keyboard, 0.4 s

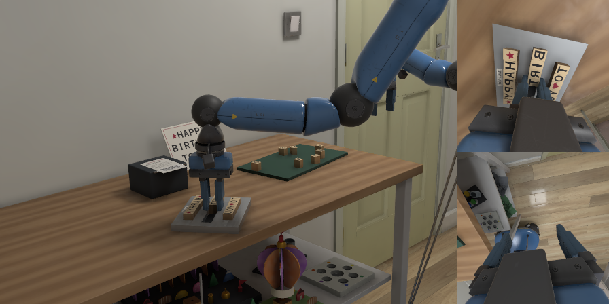R 515 408 1910, 0 100 0, 75 0 66, 94. L -56 475 1235, 0 100 0, 98 0 -19, 21. Base. Camera 505, -1 27 96, 100 4 0

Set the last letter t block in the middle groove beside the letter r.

L> a1 z15
